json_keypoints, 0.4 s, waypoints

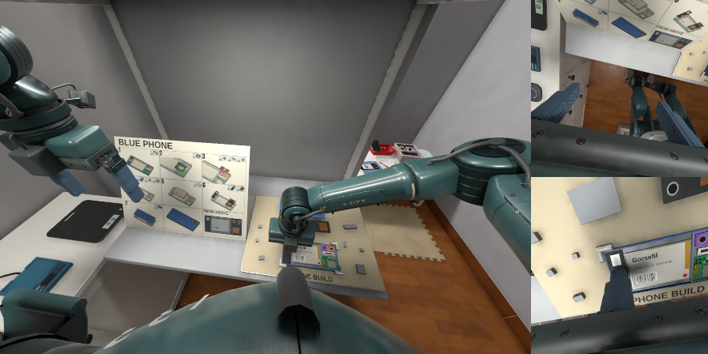R 355 -24 32, 0 0 -100, 0 -100 0, 0. L 290 324 305, 0 0 -100, 0 -100 1, 110. Base. Camera 112 11 541, 73 9 -68, 13 -99 0
{"right": {"points": [355.5, -24.7, 151.5, 355.4, -14.4, 31.5, 355.3, -34.4, 31.5]}, "left": {"points": [289.9, 324.7, 424.7, 290.6, 259.1, 305.0, 290.4, 389.1, 304.3]}, "base": [0.0, 0.0, 0.000]}

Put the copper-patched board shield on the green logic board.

{"right": {"points": [367.0, -37.2, 173.4, 367.4, -5.2, 53.5, 366.7, -68.0, 53.2]}, "left": {"points": [289.8, 323.9, 425.9, 289.9, 258.9, 305.9, 289.8, 388.9, 305.9]}, "base": [0.5, 0.4, -0.001]}
